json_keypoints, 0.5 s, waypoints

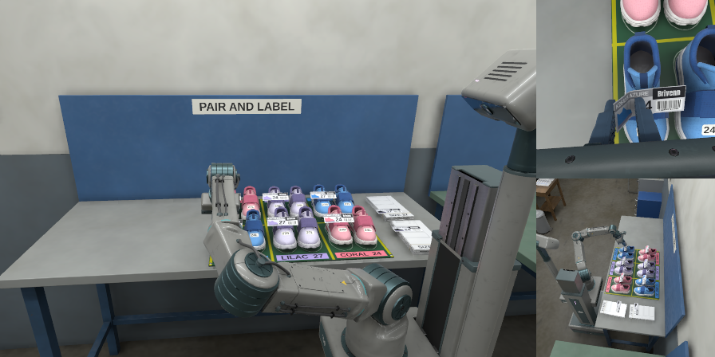R 459 -325 93, 8 -52 -85, -100 -4 -6, 21. Base. Camera 402 646 585, -9 -94 -34, -100 9 1
{"arm": {"points": [449.9, -263.1, 195.6, 479.5, -324.2, 94.5, 438.7, -326.0, 92.0]}, "base": [0.0, 0.0, 0.000]}

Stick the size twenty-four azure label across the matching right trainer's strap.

{"arm": {"points": [450.7, -266.5, 190.6, 471.2, -328.0, 88.9, 448.4, -329.0, 87.5]}}
